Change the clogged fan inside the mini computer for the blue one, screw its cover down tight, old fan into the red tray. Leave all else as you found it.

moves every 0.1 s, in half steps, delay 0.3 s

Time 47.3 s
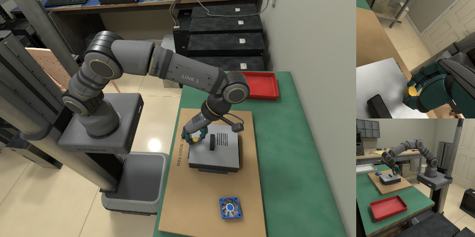C552 R501625323500600500402500479013t513526604i520552605m505552605e452556343

R500498500500362500500t501522492i498488496m500490496
R500498500500362500500t501523490m500489495
R500498500498364500500
R500498500500364500500
R500498498500366500500t500523490
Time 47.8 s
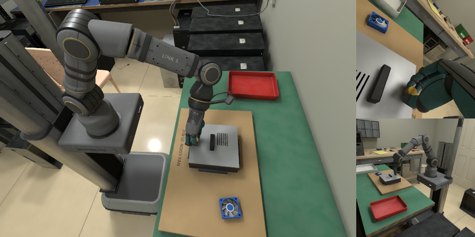C552 R501625323500600500457501410011t514526604i520550605m505551605e439544349

R500498498500370500500
R500500498500378500500
R500498498500398500500
R500498498500420500500
R501498498500436498500
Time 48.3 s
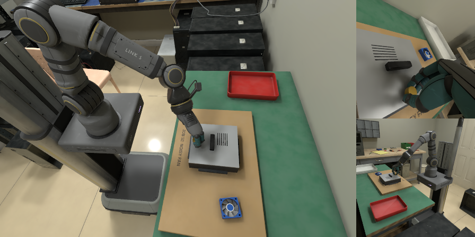C552 R501625324499600500549501413011t514527604i519551605m504551605e420537354

R501498498501444498500t499522491i498487495
R501500496502444500500
R501500496502442500500
R501500498502438500500
R501498498502436500500
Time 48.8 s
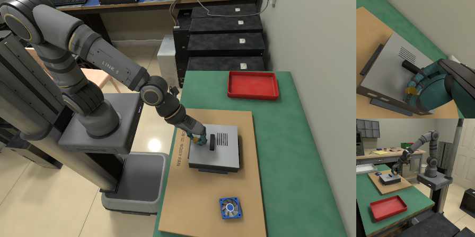C552 R501625324499600500590500456011t514527603i519551605m504551605e414536355

R503498497502430500500
R503498497502410500500
R503498497502388500500
R503498497504372499500
R503498497504364499500
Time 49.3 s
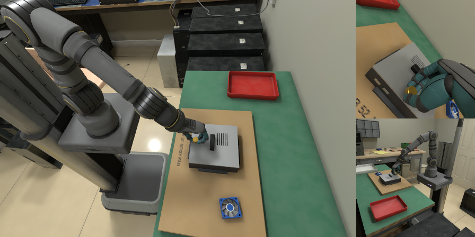C552 R501625324499600499600501498011t514527604i519551605m504551605e416536352

R503498497504362499500t498522491i499487495e572546420
R503498497502362501500
R504498499502362501500
R504498499502362501500
R504498499502362501500t499523490i497489495
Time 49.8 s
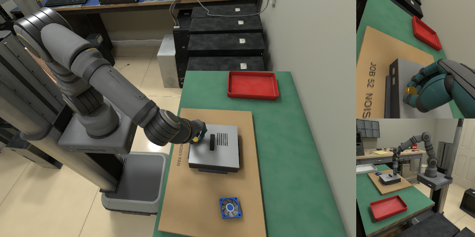C552 R501625324500600499567501574011t514527604i519551605m505551605e428541340

R504498499502362501500
R504498499500362502500
R502498500500368502500t499517493i498492497m500491496
R502498501500398502500t500506498i500497499m500497499
R502498501500434502500t500499500i501500500m500500499
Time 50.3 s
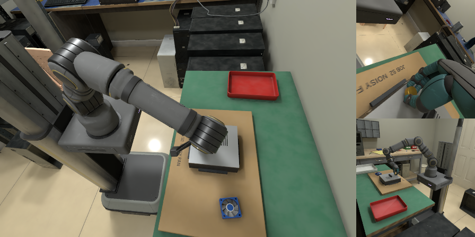C552 R501625323501600499476501597011t512527604i520550605m505551605e442553330

R502498501500468502500t500499500i500501500m500501500
Rt500498500i500502500m500502500
Rt500498500i500502500m500502500
Rt500494500i500506500m500506500
Rt500493500i500509500m500508500
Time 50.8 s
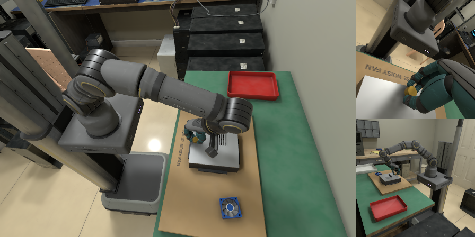C552 R501625323500600500422500562014t512525604i521552605m505553605e451560331

Ri499507500
hold
R500500500500522500500m501501500
R500500500500564500500
R500500498500604500500
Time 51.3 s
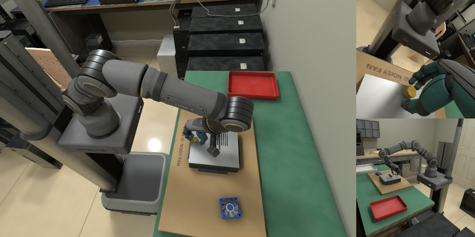C552 R501625323500600500421500561029t512518604i520560605m505560605e451560331

R500498498500628500500
R500498498500636500500
R500498500500638500500
R500498500502638500500
R500498498502638500500
